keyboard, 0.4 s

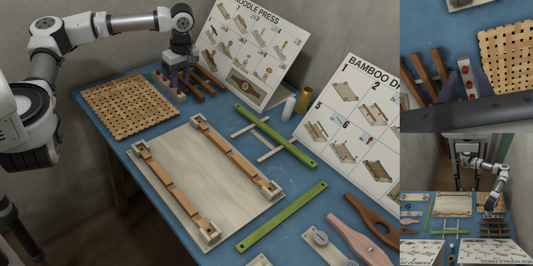R -23 650 883, 0 100 0, -79 -1 -61, 33. Base. Camera 739, 5 71 70, 100 -7 0

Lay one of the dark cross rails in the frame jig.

> d1 f14 w77
